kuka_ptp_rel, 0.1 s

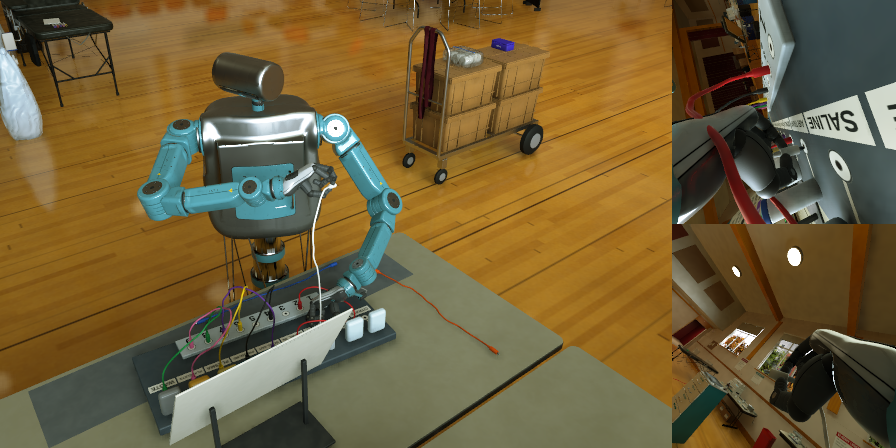R joints 82 16 -77 98 27 1 53, 436 185 484, 15 89 -44, 8 43 90, 1, tips 17 34 107, 19 56 108, 7 45 63. L joints 29 34 -48 79 106 -31 -143, 525 126 56, 80 -28 -54, 33 94 0, 1, tips 16 -34 106, 18 -56 109, 7 -45 63. Torso joints 387. Base. Camera 1822 -25 1244, -84 13 -53, 15 99 0

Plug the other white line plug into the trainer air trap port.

R: PTP_REL {A1 -0.02, A2 0.01, A3 0.02, A4 0.05, A5 -0.01, A6 -0.03, A7 -0.01}
R: GRIP(0.1)
L: GRIP(0.1)
